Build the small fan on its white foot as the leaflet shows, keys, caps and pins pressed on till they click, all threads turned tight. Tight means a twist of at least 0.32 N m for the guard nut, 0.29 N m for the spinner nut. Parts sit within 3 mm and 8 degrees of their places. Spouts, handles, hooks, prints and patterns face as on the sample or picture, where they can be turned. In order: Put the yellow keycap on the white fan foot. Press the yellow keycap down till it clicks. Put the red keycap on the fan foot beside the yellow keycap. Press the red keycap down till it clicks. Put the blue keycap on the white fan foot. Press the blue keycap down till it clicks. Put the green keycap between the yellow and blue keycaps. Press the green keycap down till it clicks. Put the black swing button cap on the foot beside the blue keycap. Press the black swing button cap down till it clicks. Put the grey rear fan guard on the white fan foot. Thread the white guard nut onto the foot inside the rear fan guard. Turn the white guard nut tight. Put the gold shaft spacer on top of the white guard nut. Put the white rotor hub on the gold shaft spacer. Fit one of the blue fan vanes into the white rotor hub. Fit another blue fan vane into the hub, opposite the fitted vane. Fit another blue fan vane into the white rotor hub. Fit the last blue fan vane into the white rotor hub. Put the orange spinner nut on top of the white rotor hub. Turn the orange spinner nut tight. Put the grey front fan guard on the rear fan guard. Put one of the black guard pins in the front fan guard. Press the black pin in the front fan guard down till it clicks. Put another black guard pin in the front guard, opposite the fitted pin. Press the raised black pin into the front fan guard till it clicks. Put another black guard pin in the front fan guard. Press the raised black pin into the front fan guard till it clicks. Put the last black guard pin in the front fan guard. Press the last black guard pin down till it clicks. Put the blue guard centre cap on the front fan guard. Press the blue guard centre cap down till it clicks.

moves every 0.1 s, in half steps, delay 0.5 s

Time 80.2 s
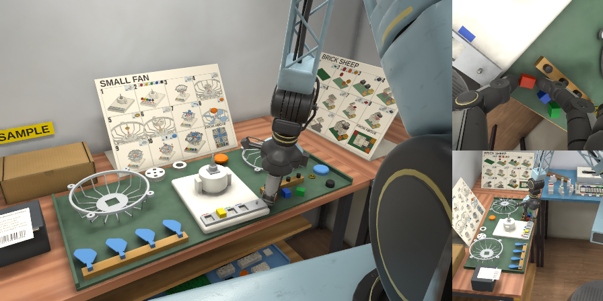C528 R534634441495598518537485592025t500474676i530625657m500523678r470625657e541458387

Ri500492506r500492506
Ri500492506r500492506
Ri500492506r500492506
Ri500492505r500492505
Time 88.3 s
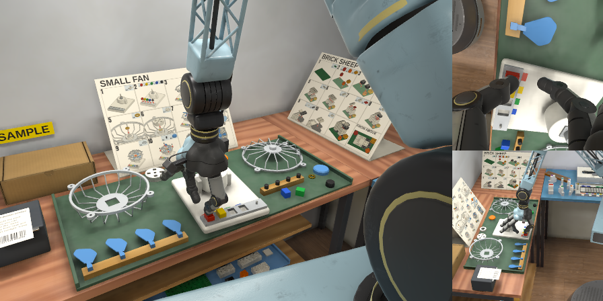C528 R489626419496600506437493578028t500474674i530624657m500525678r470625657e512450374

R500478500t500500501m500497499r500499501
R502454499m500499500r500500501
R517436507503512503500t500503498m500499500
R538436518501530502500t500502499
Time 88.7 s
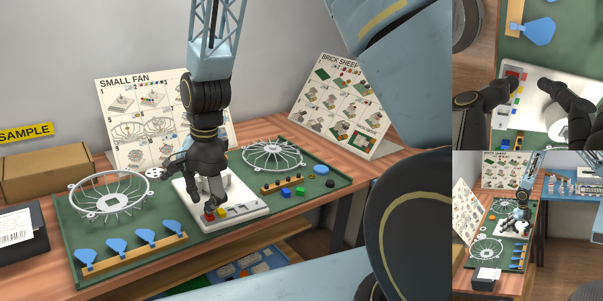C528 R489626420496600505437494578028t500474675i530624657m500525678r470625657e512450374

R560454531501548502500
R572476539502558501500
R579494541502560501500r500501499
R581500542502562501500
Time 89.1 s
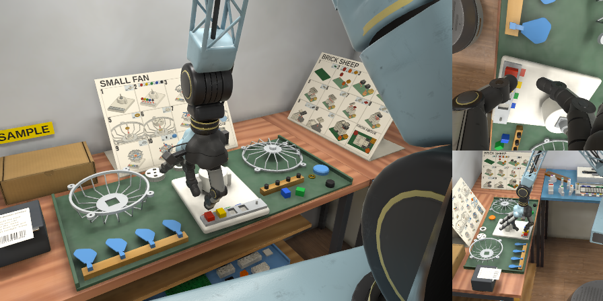C528 R489619420495600507438491578029t500472677i530624657m500524678r470625657e515447370

R581502542502562501500
R579502541502562499500r500502498
R579502543504560499500
R581504544504560499500
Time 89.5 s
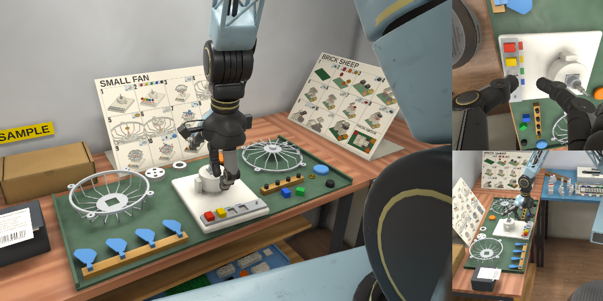C528 R502611426497599510469490594027t500474676i530624657m500524678r470624658e519441364

R581512542502562499500
R577520542503562497500
R566532537503558497500
R558542530503554497500
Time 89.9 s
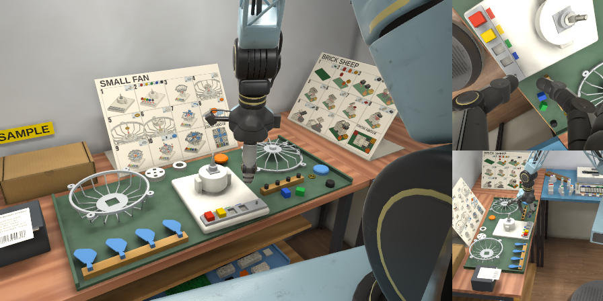C528 R519611435501599512513488598027t500474676i530624657m500524678r470623658e520442367

R542550521502544499500
R525550514502532499500
R512538508501520498500
R503526503501510498500
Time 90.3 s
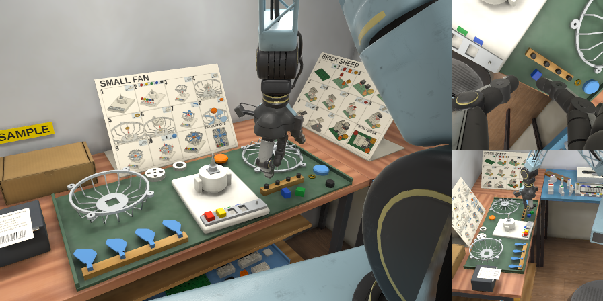C528 R535614444507599512554486583027t500474676i530624657m500524678r470623659e518447372

R498514499
hold
hold
R504510499499502504500
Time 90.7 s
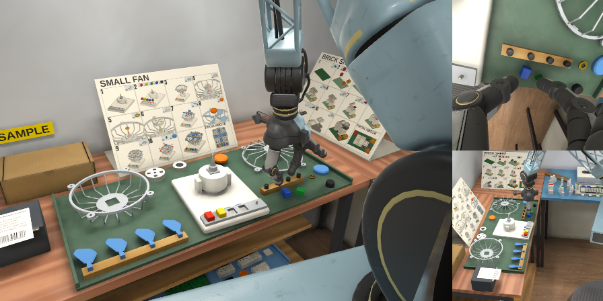C528 R543624448511599510575485564027t500474676i530624657m500524678r470623659e514457381

R506522500496502507500
R508534500494502506500
R504540501
R498532499499500502500
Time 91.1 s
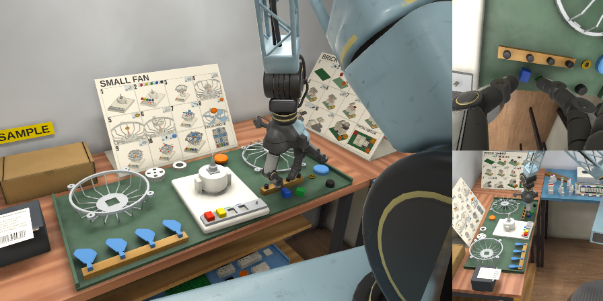C528 R543627448512599510577484562027t500474676i530624657m500524678r470623659e513460383

R501520498
hold
hold
R500498500
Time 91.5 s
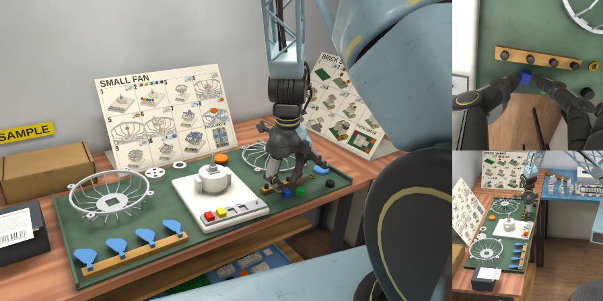C528 R544632448509599506578489561027t500474676i530624657m500524678r470623659e517462386

R500496500t500502500m500499500r500502498
R500496500t500505500m500496500
Rt500505500
Rt500505500m500496500
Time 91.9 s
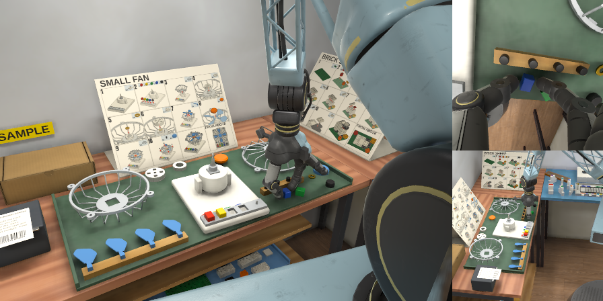C528 R544635448508599507578489561027t500474676i530624657m500524678r470623659e518465389

Rt500505500m500496500
Rt500505500m500496500
Rt500501500m500499500
Rt500503499i500498502m500495498r500501499
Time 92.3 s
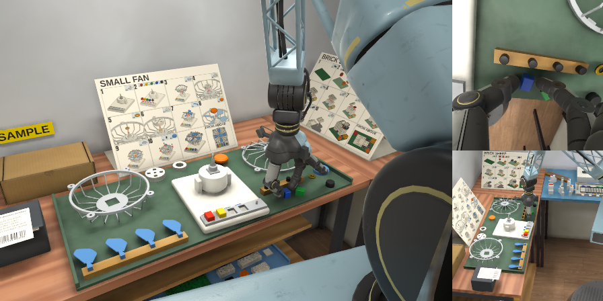C528 R544634448508599507578489561022t500476676i530624657m500522678r470622659e518465389

Rt500504498i500494505m500492497r500497503
Ri500493506m500493497r500494505
Rt500505498i500492506m500492498r500493506
Ri500492506r500493505
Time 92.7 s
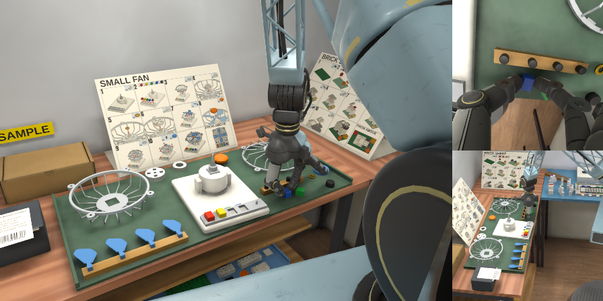C528 R544634448508599507578489561016t500480676i530624657m500519678r470622659e518464389

Ri500492506r500495504
R501496498i500492505
R501486498i500493505r500501499
R499472498
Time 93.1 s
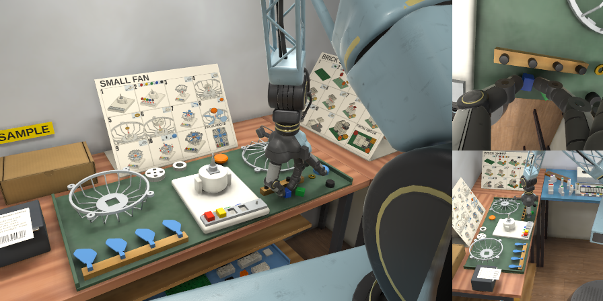C528 R544634448508599507578489561014t500481676i530619662m500518678r470618663e518464389

R492458493500498500500i500495503
R479446485i500499501
R456446468500496500500
R434456450498496499500
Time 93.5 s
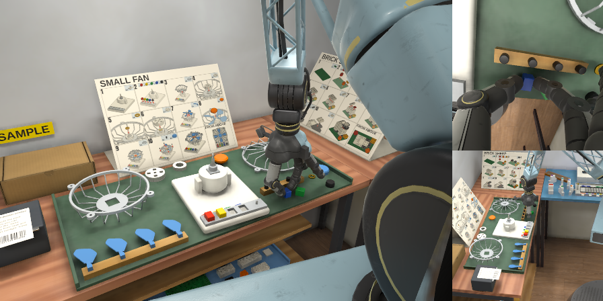C528 R544634448508599507578489561014t500481676i530609669m500518678r470611668e518464389

R418474441498494499500i500503498r500504497
R414488438500494500500i500504497
R418498439500494500500
R427506444
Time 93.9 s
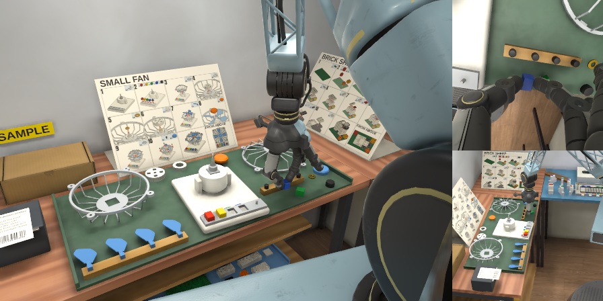C528 R541625446508599507578489562014t500481676i530606672m500518678r470607671e517458383

R442516457498496499500i500498501
R459524471
R479526485i500496502
R494520494i500496502m500492497
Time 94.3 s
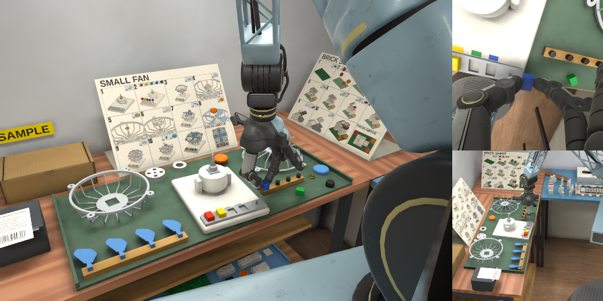C528 R525620433508599508575489565014t500481676i530609670m500518678r470606671e508451372

R501512498
R500504500i500496502
Ri500496502
hold
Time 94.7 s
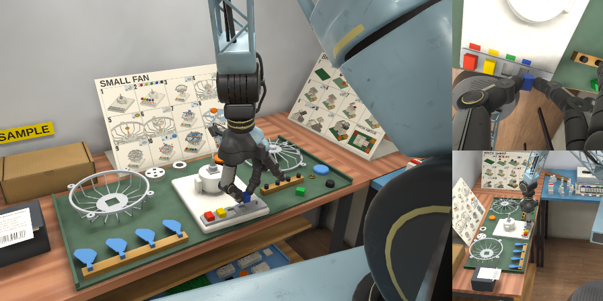C528 R514623426508599507574489567014t500481676i530608670m500518678r470606671e499451367

hold
R502502501500512500500
R502506501500522500500
R500510500500518500500
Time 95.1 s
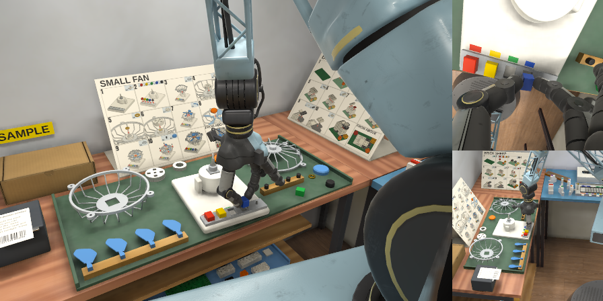C528 R513625425508599507574489567014t500481676i530603672m500518678r470606671e499452369

R500510500
R500508500
R500506500
hold
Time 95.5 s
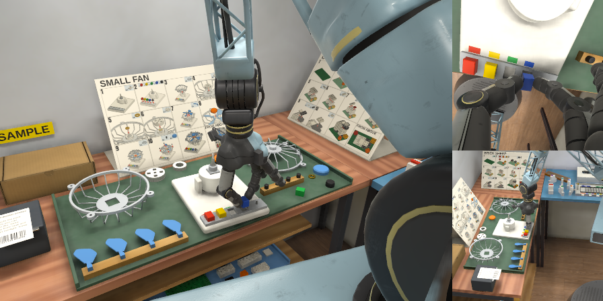C528 R514626425509599507577489563014t500481676i530601673m500518678r470606671e498453369

hold
hold
Rt500502499m500496498r500502498
Rt500501500m500499500r500501500
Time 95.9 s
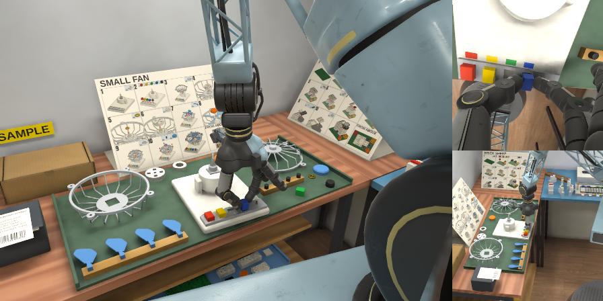C528 R513628425509599506580489558014t500481676i530601673m500518678r470606671e496455370

Rt500499500m500501500
Rr500502499
Rt500499500m500501500
Rt500498500m500501500r500499501
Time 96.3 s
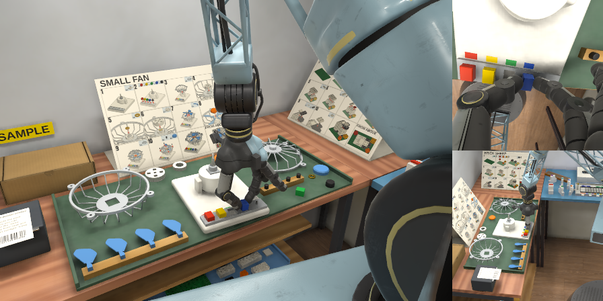C528 R513628425509599506580489559014t500481676i530601673m500518678r470606671e497455370

Rt500496500m500504500r500499500
Rm500503500
Ri500511493r500508494
Ri500516490r500512492
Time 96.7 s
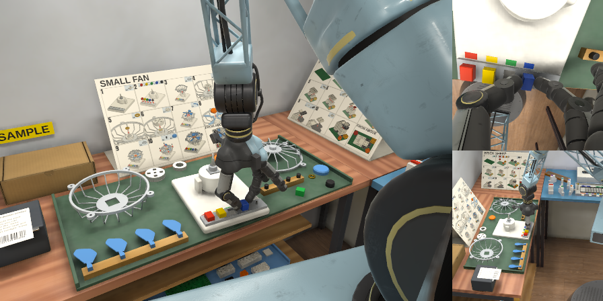C528 R513628425509599506580489559017t500480676i530601673m500520678r470607671e497455370

Ri500516489r500520486
Ri500512491r500514490
Ri500509493r500508494
Rr500505496
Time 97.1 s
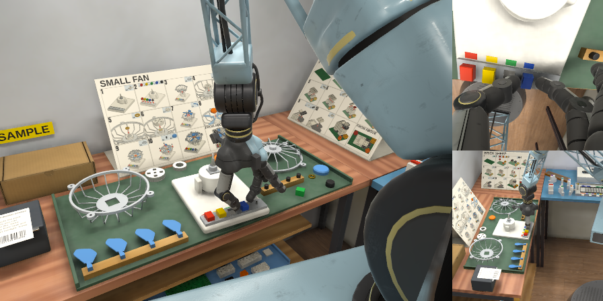C528 R513628425509599506580489559023t500476676i530601673m500523678r470601674e497455370

Ri500504497r500506495
R500494500
R500486500r500504496
R507480504499500502500
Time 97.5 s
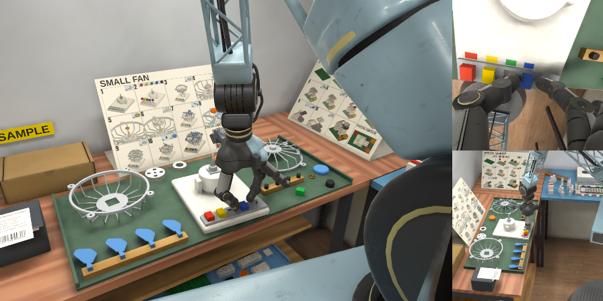C528 R513628425509599506580489559024t500476676i530619661m500523678r470618663e497455370

R518480510
R527484515499500502500r500504496
R527494515499500502500
R520504510
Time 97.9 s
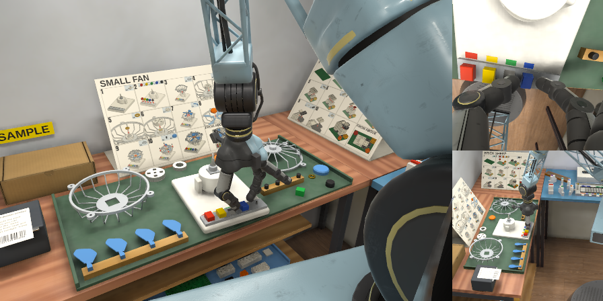C528 R513627425509599506580489559024t500476676i530625657m500523678r470623659e497455370

R510508507
R503510503
R500514500
R501516498
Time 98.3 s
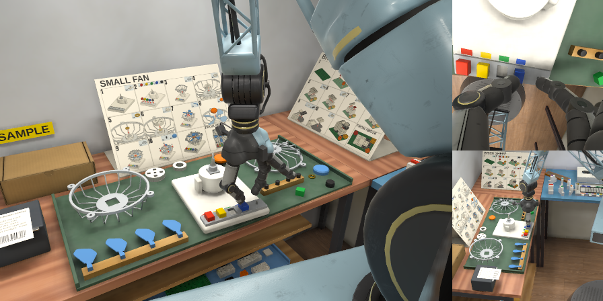C528 R517623427508600506580490559024t500476676i530625657m500523678r470621660e500452369

R500520500
R502522501500500500500t500497501
R504522501t500496502
R504522501t500494503
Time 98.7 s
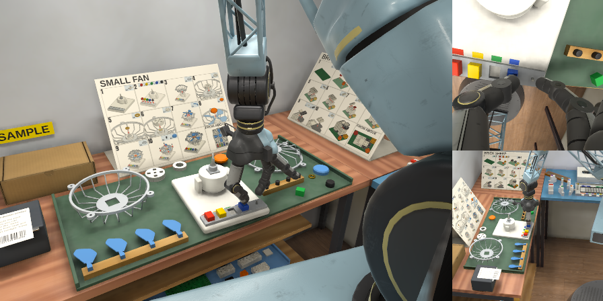C528 R519625429507600505580491559023t500476676i530625657m500523678r470621660e502453371

hold
Rt500493504
hold
Rt500492504
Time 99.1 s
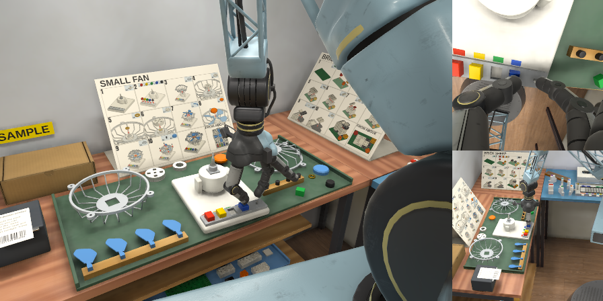C528 R519626428506600505580493559021t500479674i530625657m500523678r470621660e504454373

Rt500491504
hold
R502516501t500490505
R502504501t500490505
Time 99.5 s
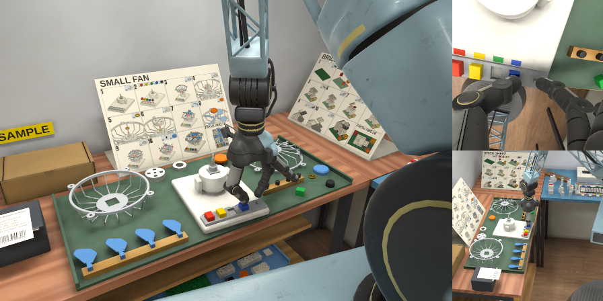C528 R519626428505600504581493559021t500478674i530625657m500523678r470621660e505454373

R506488502501504496500t500486505m500504500
R513472506501510496500t500486504
R530464518502522499500t500492501
R553470531502536501500t500502498
R571486543499546502500t500506497
R578496547498550501500t500506497e507526531
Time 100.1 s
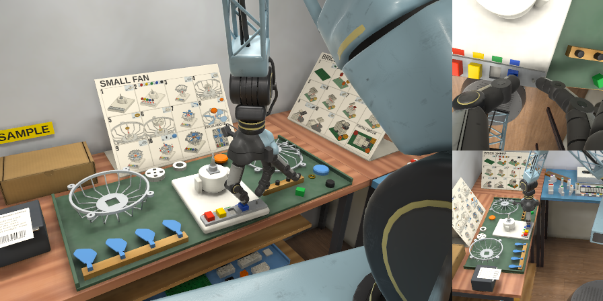C528 R519625429506600504581493559025t500475676i530625657m500523678r470621660e504453373

R580500547499550502500e507532538
R580502547499550502500e511532539
R576508544499550502500e517534541
R569516540500546500500
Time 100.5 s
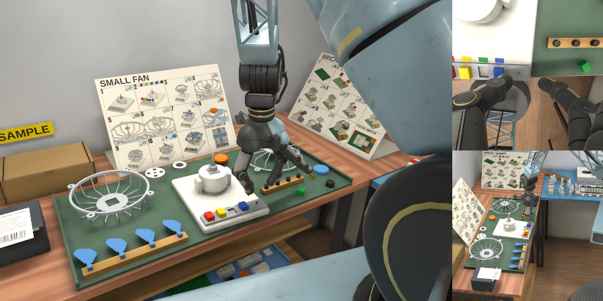C528 R527619433507600504590492542037t500466678i530625657m500527678r470621660e504451370

R555522533502538501500
R539530524502530501500
R523532513502520501500
R511526505500510500500
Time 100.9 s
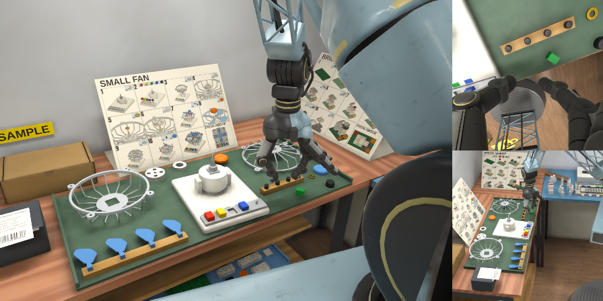C528 R543619443506600500600494507033t500471676i530625657m500527678r470621660e507457378

R502514501500504500500
R500506500
hold
hold
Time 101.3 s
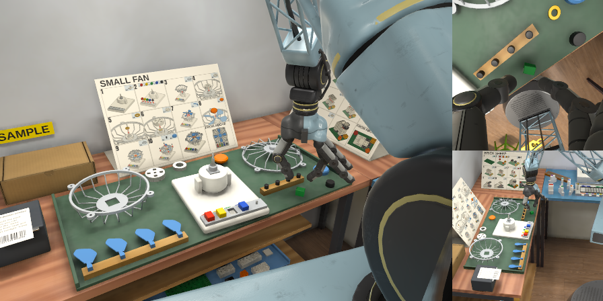C528 R554625449505600499598495481033t500471676i530625657m500527678r470621660e510465386

hold
R502504499501506502500
R505508497501512504500
R505518497502520507500
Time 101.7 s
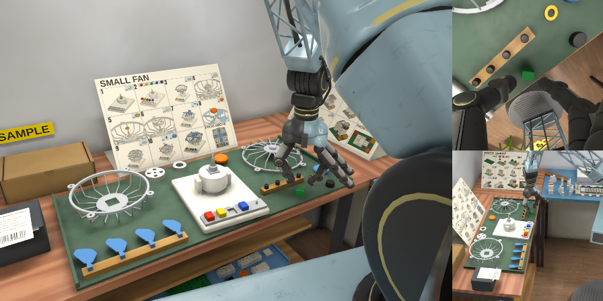C528 R554627449505600499597495478033t500471676i530625657m500527678r470621660e510468388

R502524499502524507500
R501530498503516505500
R500532500501506502500
R500526500
R500514500
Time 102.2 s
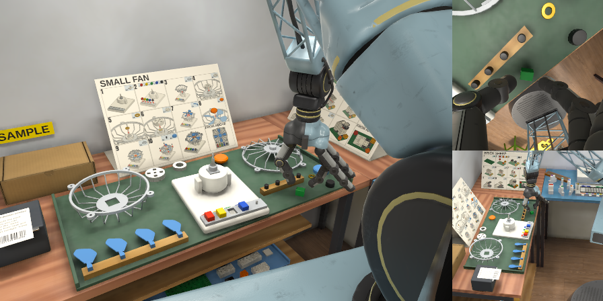C528 R555629449503600499596497472033t500471676i530625657m500527678r470621660e512468389

R500506500
hold
R500502500
Rt500502500m500498500r500503497
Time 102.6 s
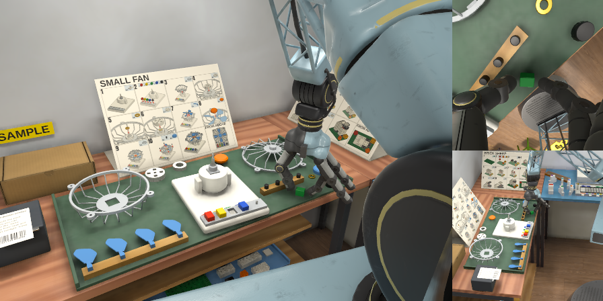C528 R555635449500600500593500463033t500471676i530625657m500527678r470621660e515471392

Rt500505500m500495500
hold
Rt500505500m500495500r500504496
Rt500505500m500494500
Rt500505500
Rt500505500m500493499
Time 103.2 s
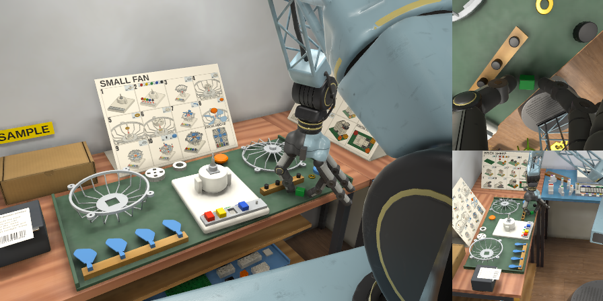C528 R555636449500600500593500463032t500471676i530625657m500526678r470621660e515472393

Rt500505500m500492499
Rt500501500m500497499
Rt500502499i500498501m500492497r500503497
Rt500504498i500494505m500490496r500499501
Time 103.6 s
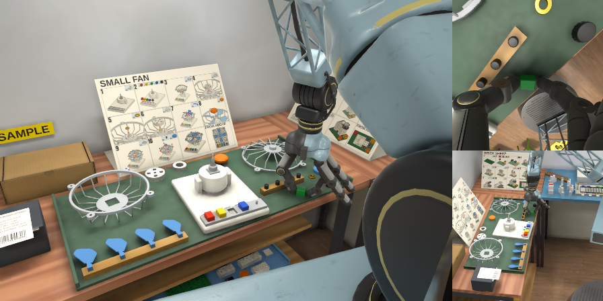C528 R555636449500600500593500463025t500476676i530625657m500525679r470620661e515472393

Ri500493506r500496503
Ri500492506r500495504
Ri500492506r500495504
Ri500492506m500491498r500494504
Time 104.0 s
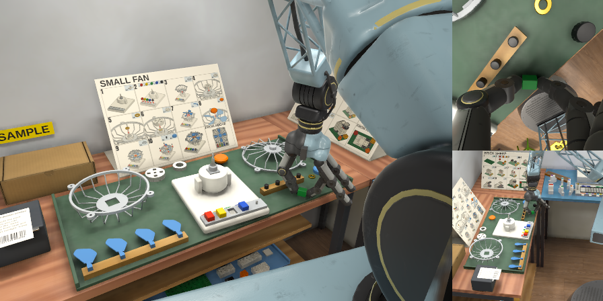C528 R555636449501600500593500463020t500480676i530625657m500524679r470620661e515472393

R498500499i500492505r500497502
R498490499i500492505r500498501
R499476498500502500500r500496502
R494458494500508500500i500494503r500495503
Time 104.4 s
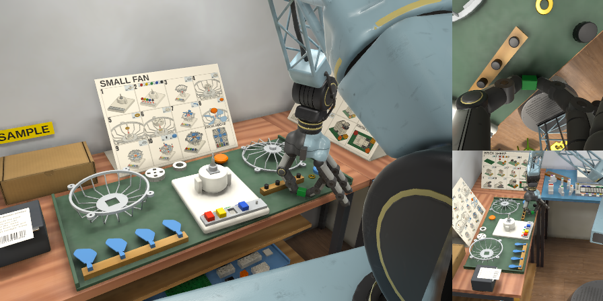C528 R555636449500600500593500463019t500480675i530618663m500522678r470616664e515472393

R483446488500514500500i500495503r500494503
R459446477500522500500i500495502r500494503
R438454464500530500500
R422468455500534500500r500496502
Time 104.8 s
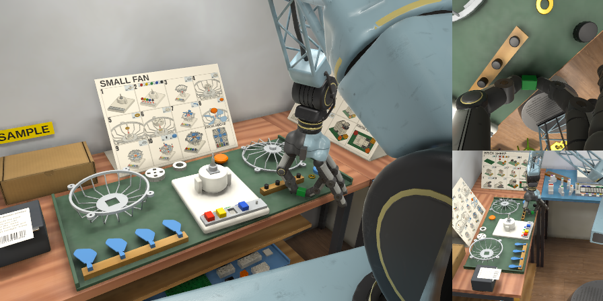C528 R555635449500600500593500463019t500480676i530607670m500522678r470611668e515472393

R415482451498536499500
R413494448498536501500
R413498448498536499500
R413500448500536500500
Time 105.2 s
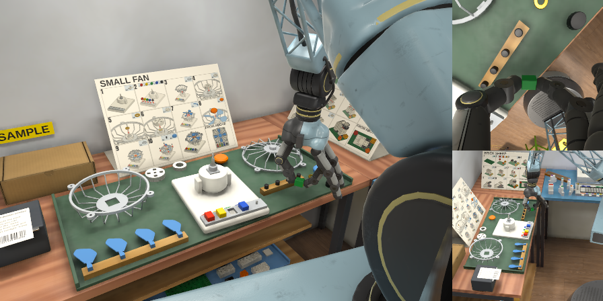C528 R551625446500600500589500454019t500480676i530601673m500522678r470604672e510465386

R411502448500534500500e432498448
R418504452499532502500e437500452
R427508457499530502500e446504456
R445518467498522499500e460512473
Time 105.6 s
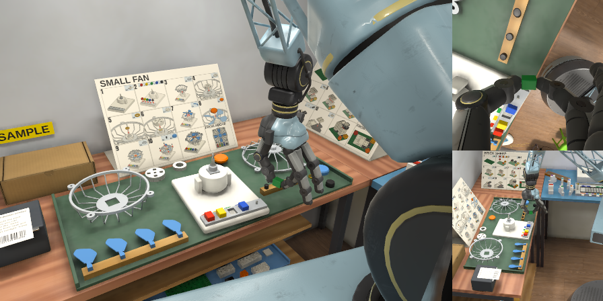C528 R534621437500600500574500433019t500480676i530600673m500522678r470601673e497460375

R463526478498514499500e473516492
R480528490500508500500e486516506
R495520496e497512510
R500510500
